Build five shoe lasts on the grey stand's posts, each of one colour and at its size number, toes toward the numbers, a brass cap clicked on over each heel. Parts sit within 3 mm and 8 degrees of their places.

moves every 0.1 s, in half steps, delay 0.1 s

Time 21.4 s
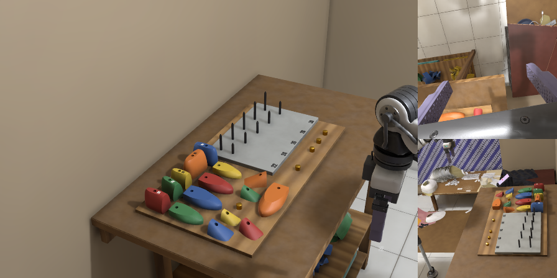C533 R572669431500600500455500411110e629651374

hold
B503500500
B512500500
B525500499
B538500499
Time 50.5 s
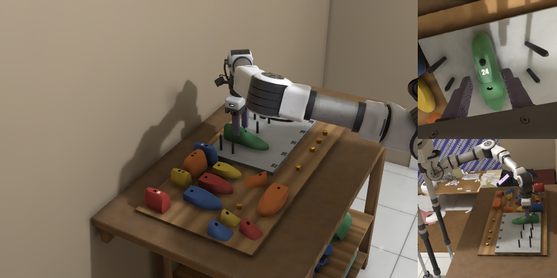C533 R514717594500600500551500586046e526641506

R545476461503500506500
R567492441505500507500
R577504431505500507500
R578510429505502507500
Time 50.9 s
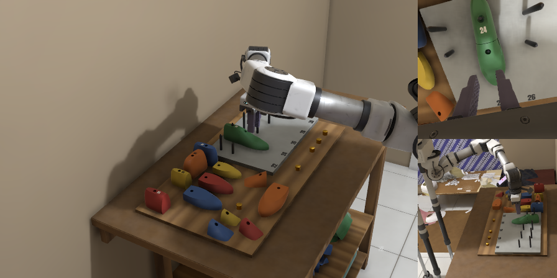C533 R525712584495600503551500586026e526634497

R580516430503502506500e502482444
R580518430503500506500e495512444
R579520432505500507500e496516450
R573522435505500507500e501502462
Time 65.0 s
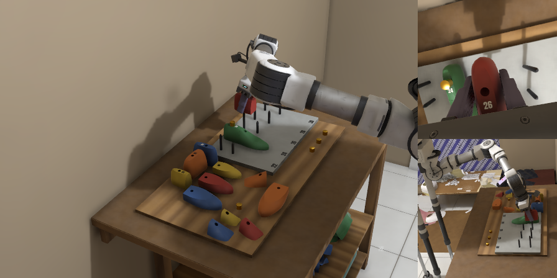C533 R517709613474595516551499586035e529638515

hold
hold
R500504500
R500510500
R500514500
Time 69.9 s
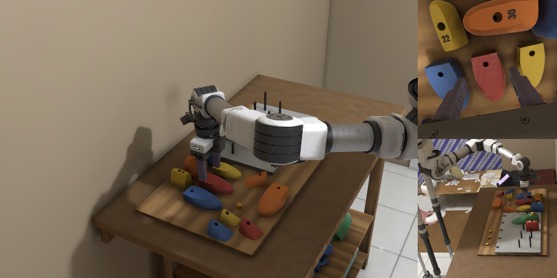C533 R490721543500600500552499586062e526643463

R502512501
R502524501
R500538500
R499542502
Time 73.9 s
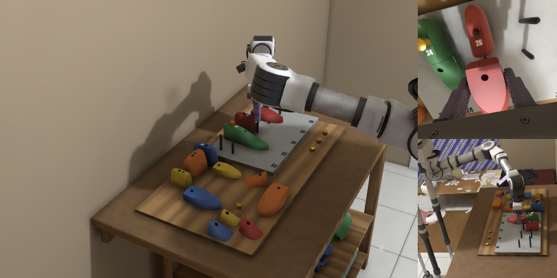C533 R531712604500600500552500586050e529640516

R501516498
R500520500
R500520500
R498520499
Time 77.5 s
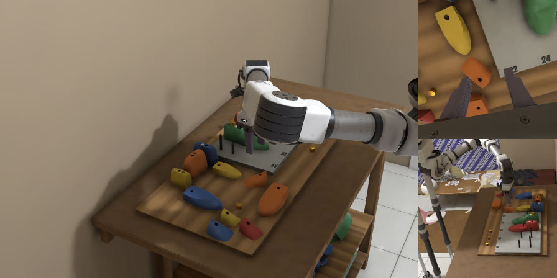C533 R522710552500600500563500578049e527633467

R481514395498508499500
R480516397498508499500
R480518397500506500500
R479520394500506500500
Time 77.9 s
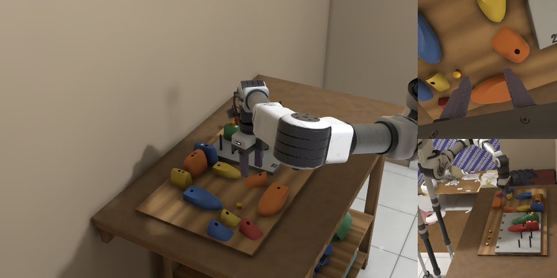C533 R518713529500600500567500574049e534634446

R481522395498508499500e550516418
R481524398498508499500
R483524403498506499500
R485522425500504500500
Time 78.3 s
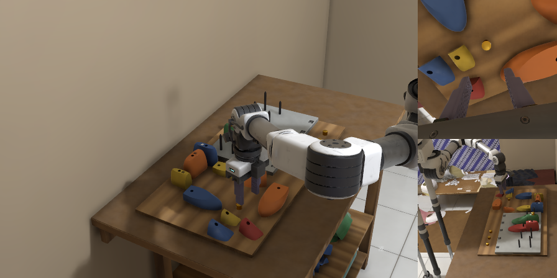C533 R514718507500600500571500570049e546637428

R489518450500504500500
R493510476
R498502492
hold
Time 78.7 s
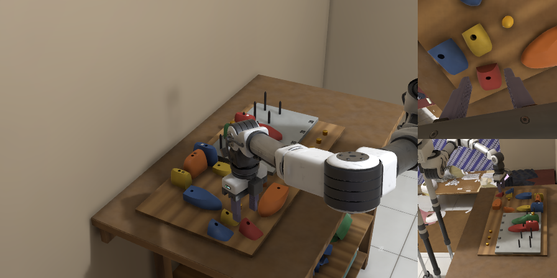C533 R512721497500600500573500568049e552638421

hold
R500512500
R500526500
R500538500
R500542500
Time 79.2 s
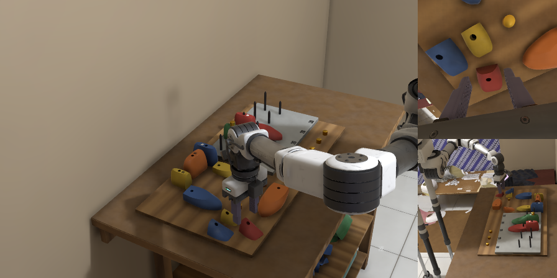C533 R512724497500600500573500569049e552640421

R499536502
R502524501
R500512500
R500504500
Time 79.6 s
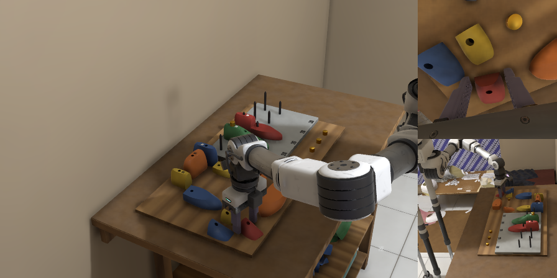C533 R512731497500600500573500569049e550644421

hold
R500500500500500500480
hold
hold
hold
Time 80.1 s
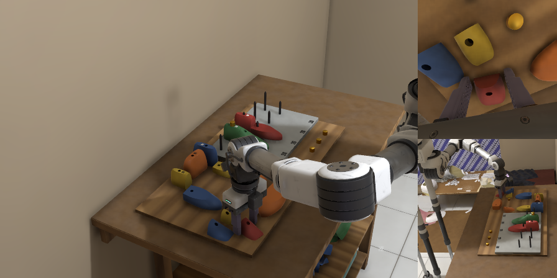C533 R512732497500600500573500569048e550644421

hold
hold
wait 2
R500478500
R501456503
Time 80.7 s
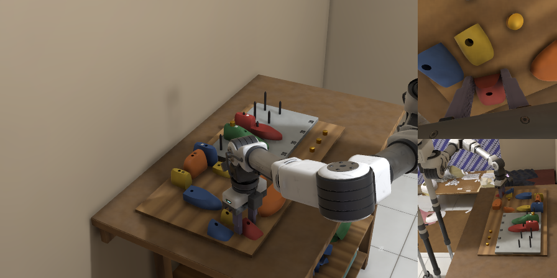C533 R512731497500600500573500569040e550644421

R501450510
R503452523500498500500
R506464554500496500500
R510474584500494500500
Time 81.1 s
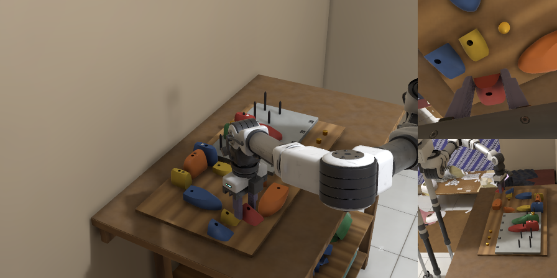C533 R512721501500600500572500569039e550638422

R514482602500492500500
R515484605500492500500
R515486605500494500500
R515488605500494500500
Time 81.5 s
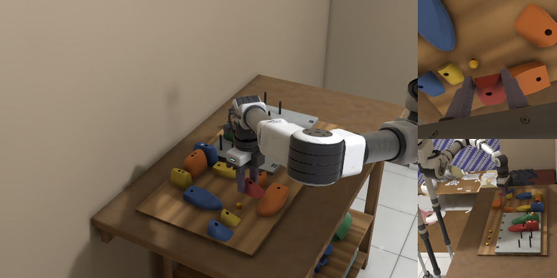C533 R515717523500600500568500573039e539636437

R514490606500492500500
R514490606500492500500
R514490606502492501500
R514490606502492501500
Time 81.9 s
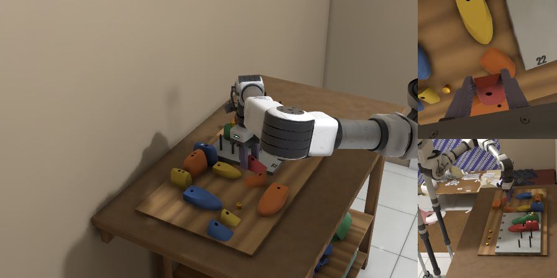C533 R518714546500600499564500577039e529636457

R515492605500494500500e478512597
R515494605500494500500
R514494606502492501500
R514494606502492501500
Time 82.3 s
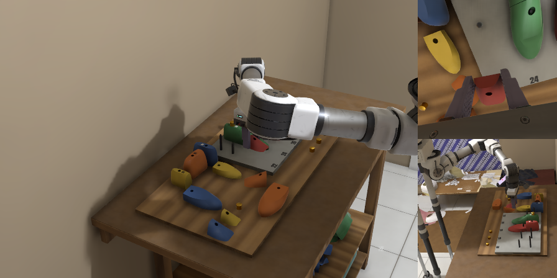C533 R521713569501600499560500580039e524638479

R514494606502492501500
R514496606500492500500
R515498605500492500500
R513500599502494501500
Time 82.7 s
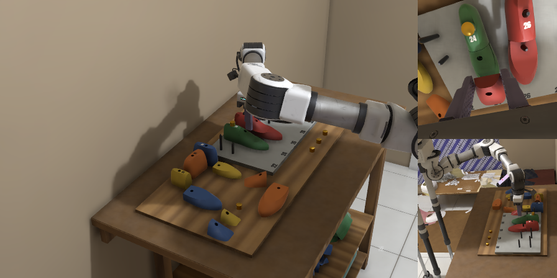C533 R524712593501600499555500584039e525640501

R510504577502496501500
R506506551502496501500
R501504526
hold
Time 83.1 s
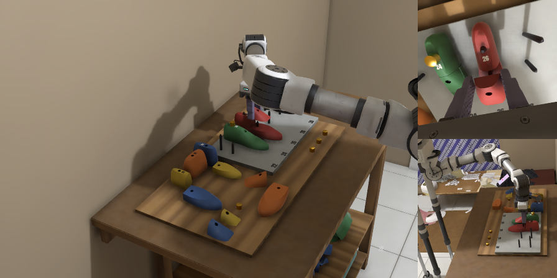C533 R525712607501600500552500586039e529642518

hold
hold
R500508500499500502500
R500516500497500501500
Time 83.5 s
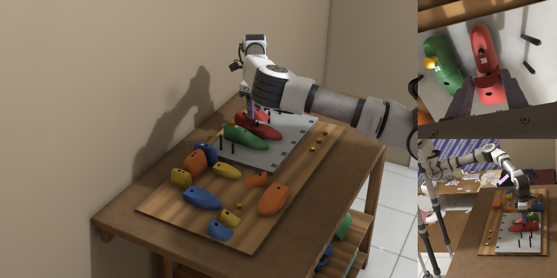C533 R525713608500600500552500586039e529643519

R500520500497500501500
R500520500
R500520500
R500520500
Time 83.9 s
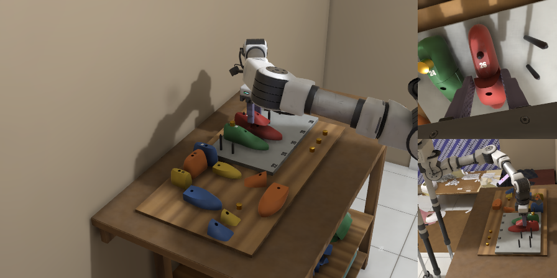C533 R525717608500600499552501586039e530644520

R500520500
R500520500
R498516499
R498510499
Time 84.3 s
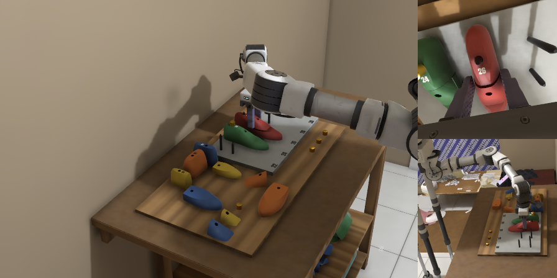C533 R525721608500600499552501586039e529647520

hold
hold
R500502500500500500514
R500502500500500500510
hold
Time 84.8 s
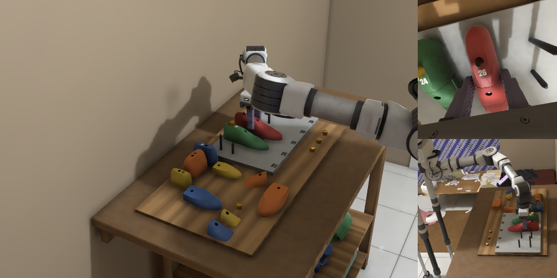C533 R525722608500600499552501586039e529647520

hold
hold
hold
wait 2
R500478500
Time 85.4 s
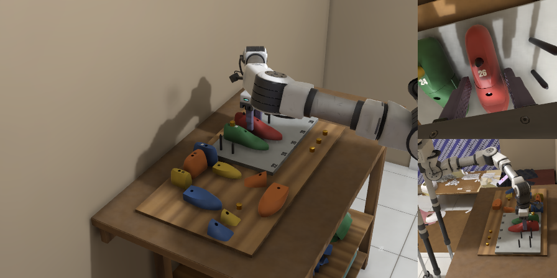C533 R525722608500600499552501586049e529647520

R501458498500500500477
R507448495
R520454488501500503500
R547472474504500505500
